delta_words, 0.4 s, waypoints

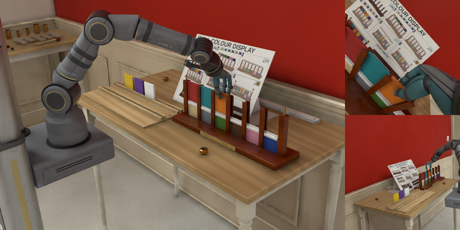R 146 528 1328, 0 100 4, 75 -3 66, 4, tips 12 31 105, 17 48 106, 3 47 105. Base. Camera 1461, -2 41 91, 100 5 0

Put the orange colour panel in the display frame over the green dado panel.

R down 3 open 2t500499500i500502500m500502500 B500500500
